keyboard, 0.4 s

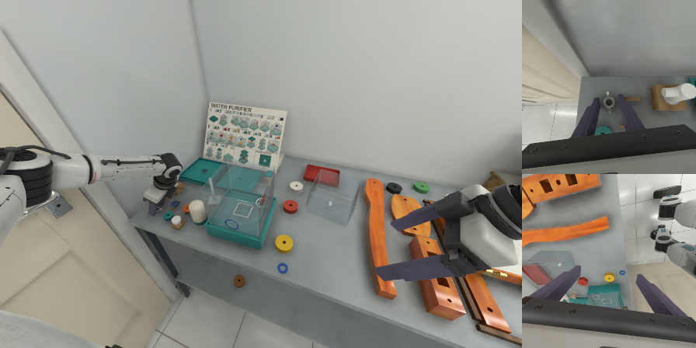R 273 358 213, -33 90 27, -63 0 -77, 128. L -411 559 499, -50 86 11, 20 0 98, 42. Base. Head 20 38. Camera 579, 0 62 79, 100 0 0

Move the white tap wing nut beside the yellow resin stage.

L> x39
